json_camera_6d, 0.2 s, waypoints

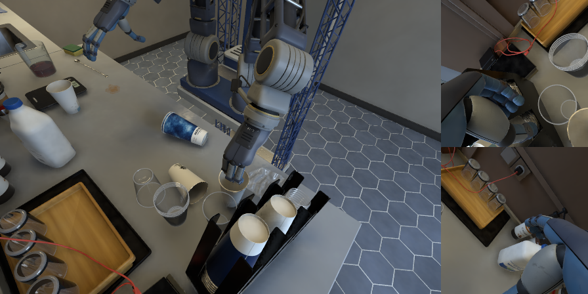R -259 -245 561, -3 66 75, -67 55 -50, 81, tips 13 -31 89, 18 110 90, 3 111 91, -11 111 88. L 35 43 468, 3 59 81, 60 -66 46, 26, tips 13 -20 105, 18 -58 106, 3 -59 105, -10 -59 102. Camera 637, 3 -66 -75
{"right": {"position": [-0.259, -0.245, 0.561], "rotation": [0.741, 0.522, -0.423, -0.671, 0.546, -0.502], "gripper": 0.081, "thumb": [0.013, -0.031, 0.089], "index": [0.018, 0.110, 0.090], "middle": [0.003, 0.111, 0.091], "ring": [-0.011, 0.111, 0.088]}, "left": {"position": [0.035, 0.043, 0.468], "rotation": [-0.802, -0.469, 0.370, 0.596, -0.661, 0.455], "gripper": 0.026, "thumb": [0.013, -0.020, 0.105], "index": [0.018, -0.058, 0.106], "middle": [0.003, -0.059, 0.105], "ring": [-0.010, -0.059, 0.102]}}

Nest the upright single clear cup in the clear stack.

{"right": {"position": [-0.259, -0.245, 0.561], "rotation": [0.741, 0.521, -0.423, -0.671, 0.546, -0.502], "gripper": 0.081, "thumb": [0.013, -0.031, 0.089], "index": [0.018, 0.111, 0.090], "middle": [0.003, 0.111, 0.091], "ring": [-0.011, 0.110, 0.088]}, "left": {"position": [0.009, 0.086, 0.483], "rotation": [-0.782, -0.491, 0.385, 0.624, -0.620, 0.476], "gripper": 0.026, "thumb": [0.013, -0.019, 0.105], "index": [0.018, -0.058, 0.106], "middle": [0.003, -0.059, 0.105], "ring": [-0.010, -0.059, 0.102]}}
